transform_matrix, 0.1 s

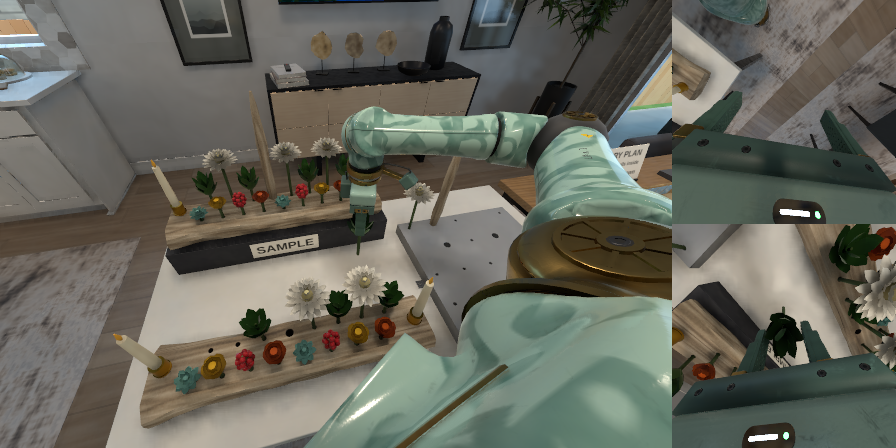R 378 -387 197, 0 0 -100, -64 77 0, 46. L 326 423 309, 0 0 -100, 0 100 0, 110. Base. Head -43 44. Camera 106 -56 605, 52 -49 -70, -68 -73 0
right matrix: -0.766 -0.643 -0.002 0.378 -0.643 0.766 -0.005 -0.387 0.005 -0.002 -1.000 0.197; gripper: 0.046
left matrix: -1.000 -0.001 -0.002 0.326 -0.001 1.000 -0.001 0.423 0.002 -0.001 -1.000 0.309; gripper: 0.110
base: 0.000 0.000 0.000
head: -0.753 0.773

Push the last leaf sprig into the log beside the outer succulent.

right matrix: -0.766 -0.643 0.000 0.401 -0.643 0.766 0.000 -0.335 0.000 0.000 -1.000 0.194; gripper: 0.041
left matrix: -1.000 -0.001 -0.002 0.326 -0.001 1.000 -0.002 0.424 0.002 -0.002 -1.000 0.309
head: -0.752 0.773
